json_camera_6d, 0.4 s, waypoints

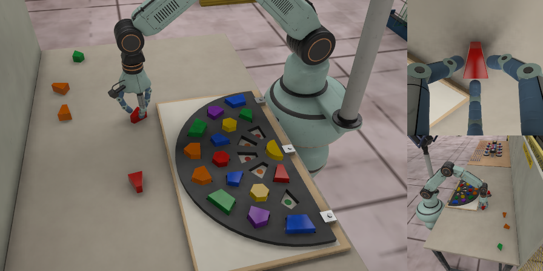R -207 -83 1111, -3 73 69, -45 -62 64, 37, tips 0 -26 147, 23 13 147, -24 14 147. Base. Camera 742, 2 -73 -69
{"arm": {"position": [-0.207, -0.083, 1.111], "rotation": [-0.891, 0.294, -0.347, -0.454, -0.621, 0.639], "gripper": 0.037, "thumb": [0.000, -0.026, 0.147], "index": [0.023, 0.013, 0.147], "middle": [-0.024, 0.014, 0.147]}, "base": [0.000, 0.000, 0.000]}

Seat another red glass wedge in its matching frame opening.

{"arm": {"position": [-0.208, -0.080, 1.115], "rotation": [-0.891, 0.293, -0.347, -0.453, -0.621, 0.640], "gripper": 0.014, "thumb": [0.000, -0.017, 0.144], "index": [0.013, 0.007, 0.143], "middle": [-0.014, 0.009, 0.144]}, "base": [0.000, 0.000, 0.000]}
